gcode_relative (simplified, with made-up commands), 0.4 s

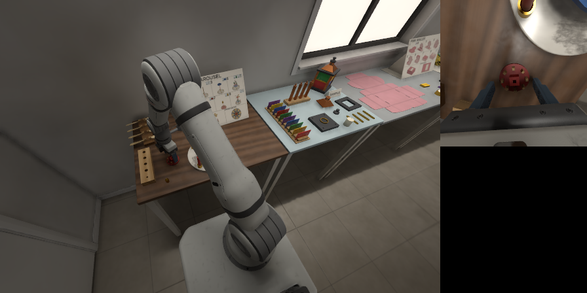R 552 182 42, 0 0 -100, -91 -42 0, 74. Base. Camera -6 123 728, 59 -22 -78, -36 -93 0

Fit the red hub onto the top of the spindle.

G91 G1 X-0.8 Y-1.0 Z-17.9 A0.4 B-0.2 C-0.5 S73.7
